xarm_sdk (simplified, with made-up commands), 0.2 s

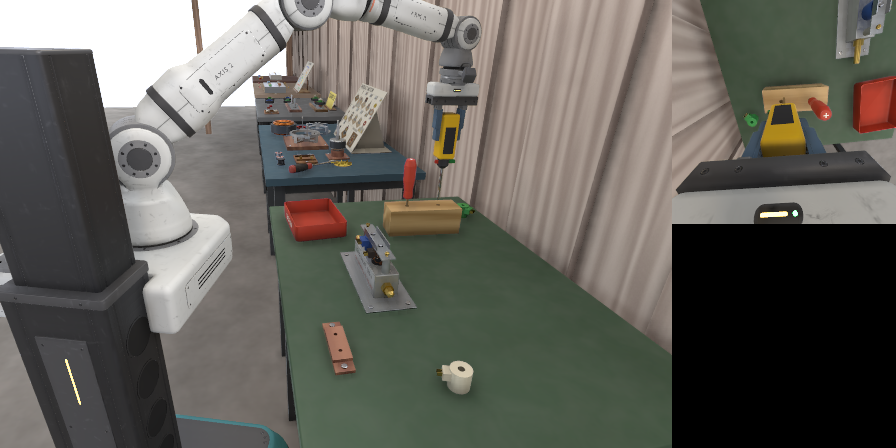R 403 -586 1107, 0 1 -100, -29 96 1, 42. Base. Camera -617 -439 1310, 91 11 -41, 12 -99 2
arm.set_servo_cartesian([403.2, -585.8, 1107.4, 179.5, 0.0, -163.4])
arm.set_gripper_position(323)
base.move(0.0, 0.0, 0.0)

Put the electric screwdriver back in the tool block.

arm.set_servo_cartesian([418.3, -591.9, 1101.1, 179.9, 0.3, -165.0])
arm.set_gripper_position(246)
base.move(0.2, 0.0, 0.0)
